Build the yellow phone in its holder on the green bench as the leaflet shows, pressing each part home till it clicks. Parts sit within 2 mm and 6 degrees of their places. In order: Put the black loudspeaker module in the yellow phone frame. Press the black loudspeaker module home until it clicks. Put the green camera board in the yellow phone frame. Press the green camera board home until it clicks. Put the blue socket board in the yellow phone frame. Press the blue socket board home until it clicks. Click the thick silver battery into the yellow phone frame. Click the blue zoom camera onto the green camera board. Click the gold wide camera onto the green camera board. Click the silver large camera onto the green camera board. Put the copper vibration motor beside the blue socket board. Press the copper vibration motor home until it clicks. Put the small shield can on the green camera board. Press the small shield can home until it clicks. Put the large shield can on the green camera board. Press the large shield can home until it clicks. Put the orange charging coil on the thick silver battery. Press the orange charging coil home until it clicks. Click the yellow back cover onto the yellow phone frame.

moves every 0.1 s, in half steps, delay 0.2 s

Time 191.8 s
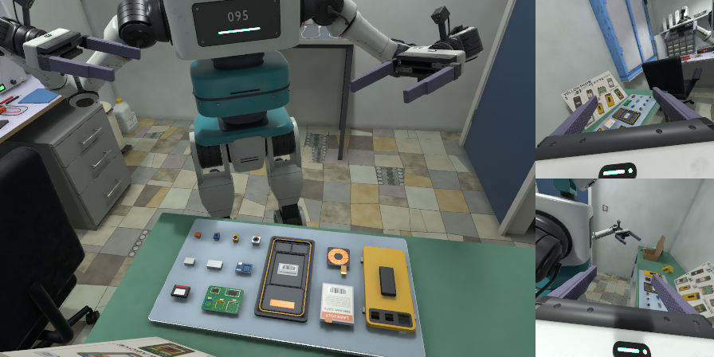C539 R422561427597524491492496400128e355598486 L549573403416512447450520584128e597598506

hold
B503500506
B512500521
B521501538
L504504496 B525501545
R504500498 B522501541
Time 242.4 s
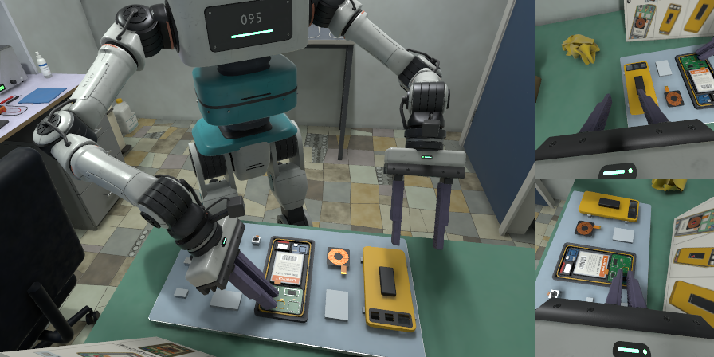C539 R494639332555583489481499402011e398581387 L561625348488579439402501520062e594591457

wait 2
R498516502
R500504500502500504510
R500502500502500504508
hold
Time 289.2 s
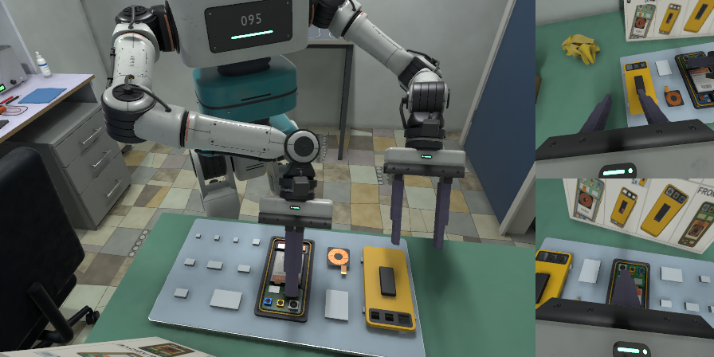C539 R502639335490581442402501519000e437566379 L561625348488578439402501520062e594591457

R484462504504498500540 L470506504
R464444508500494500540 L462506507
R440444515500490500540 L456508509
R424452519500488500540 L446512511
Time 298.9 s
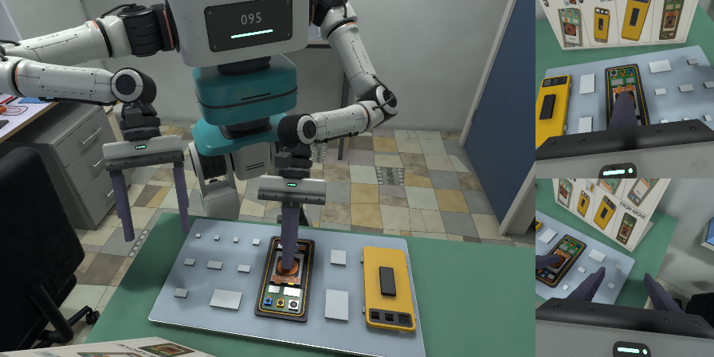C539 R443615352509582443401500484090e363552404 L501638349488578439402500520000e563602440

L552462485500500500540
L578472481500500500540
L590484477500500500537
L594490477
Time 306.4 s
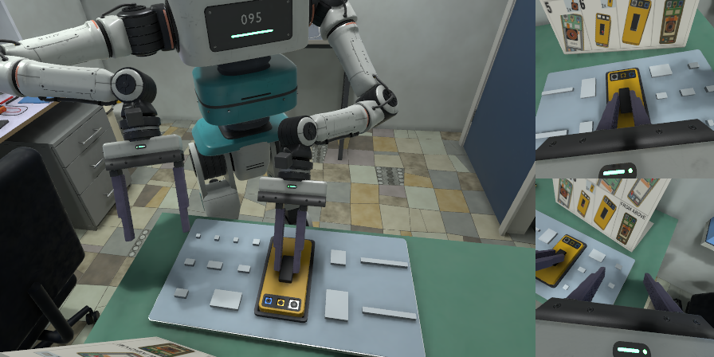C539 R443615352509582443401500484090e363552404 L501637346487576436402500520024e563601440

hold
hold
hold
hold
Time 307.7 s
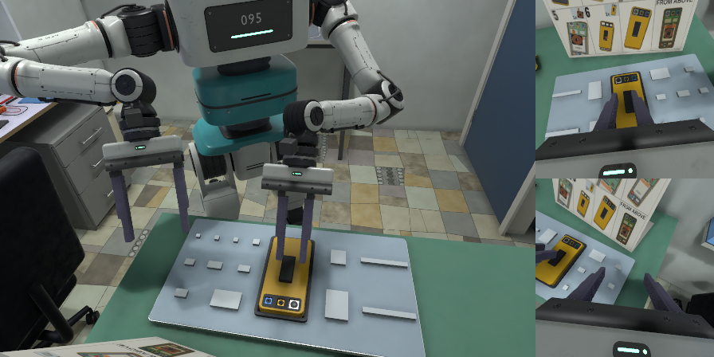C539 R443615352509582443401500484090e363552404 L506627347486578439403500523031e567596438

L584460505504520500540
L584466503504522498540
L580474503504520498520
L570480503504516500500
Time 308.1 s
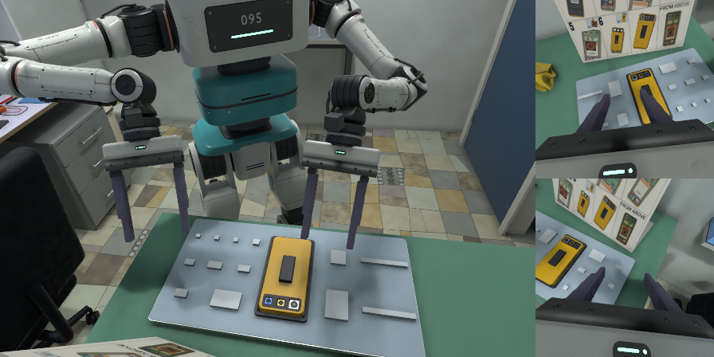C539 R443615352509582443401500484090e363552404 L524618347477580444407500538082e581589442

L562488503504514500500
L550492501502512498500
L540498501502510498500e510496508
L528502502502506500500
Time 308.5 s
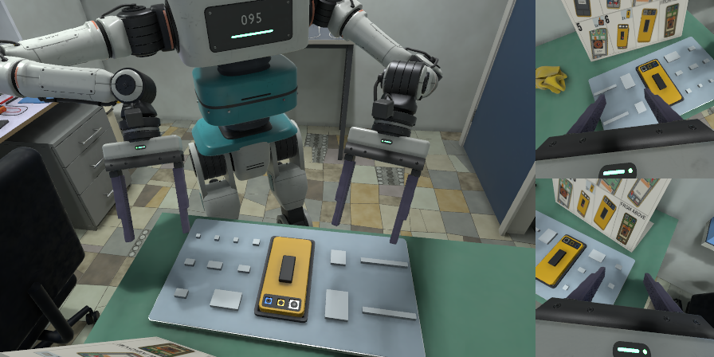C539 R443615352509582443401500484090e363552404 L538614348472581449413500548090e588585446

L516506500500504500500
L508504500
hold
hold
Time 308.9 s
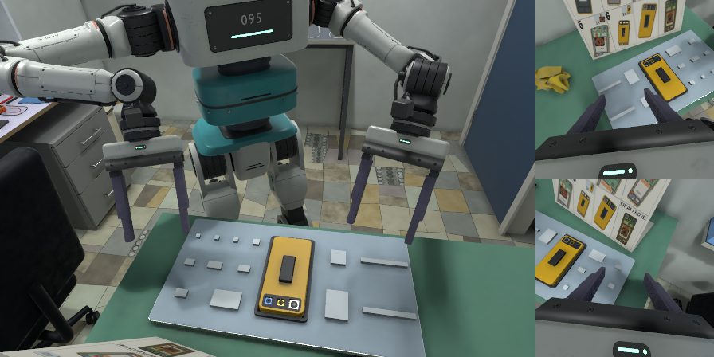C539 R443615352509582443401500484090e363552404 L542615348470582451414500552090e589585447

hold
hold
hold
hold
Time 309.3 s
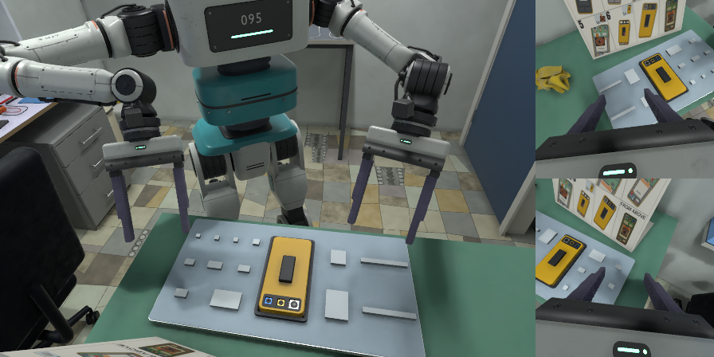C539 R443615352509582443401500484090e363552404 L542615348470582451414500552090e589585447

hold
hold
hold
hold
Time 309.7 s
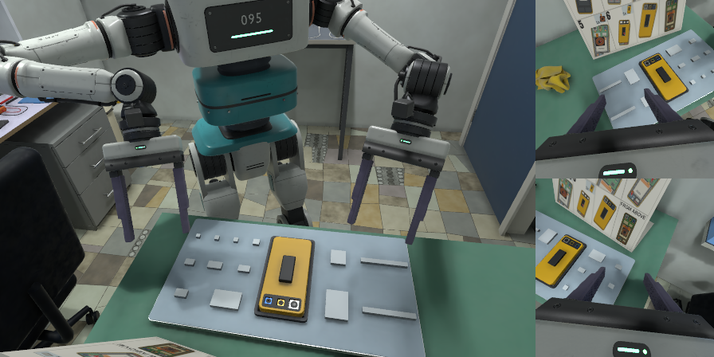C539 R443615352509582443401500484090e363552404 L542615348470582451414500552090e589585447

done
